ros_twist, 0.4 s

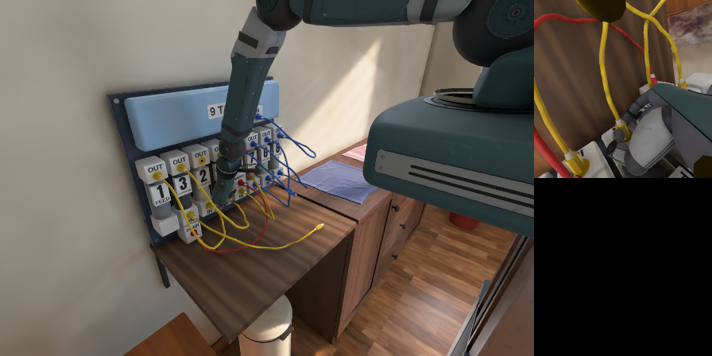R 639 63 100, 51 -51 -69, -4 79 -62, 3, tips 21 35 106, 18 61 110, 7 45 63. Camera 13 476 550, 64 -62 -45, -70 -71 -2

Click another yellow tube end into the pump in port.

twist: {linear: {x: -0.013, y: 0.018, z: 0.028}, angular: {x: -0.01, y: 0.00, z: 0.04}}
gripper: {position: 0.012}
thumb: {thumb_x: -0.006, thumb_y: -0.014, thumb_z: 0.003}
index: {index_x: -0.002, index_y: 0.011, index_z: -0.003}
middle: {middle_x: 0.000, middle_y: -0.003, middle_z: 0.015}
